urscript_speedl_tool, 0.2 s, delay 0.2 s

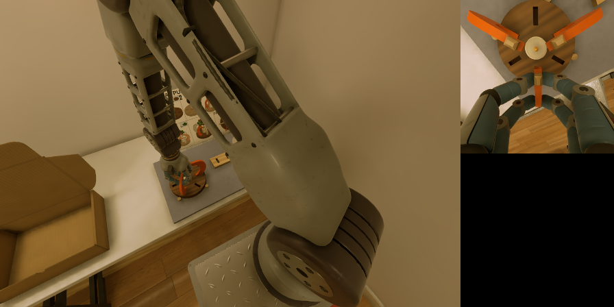R -195 610 370, 0 100 1, 100 0 -1, 2, tips 18 -8 145, 18 10 146, -18 10 146, -18 -8 146. Base. Head -27 51. Camera 746, 0 78 63, 100 0 0

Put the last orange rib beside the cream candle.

speedl(in_tool([0.000, 0.000, -0.003, 0.00, 0.00, 0.00]), a=5)
rq_move(248)
set_thumb([0.000, -0.068, 0.033])
set_index([0.000, 0.109, 0.057])
set_middle([0.000, 0.110, 0.059])
set_ring([0.000, -0.102, 0.053])
set_base([0.000, 0.000, 0.00])
set_head([0.00, 0.00])
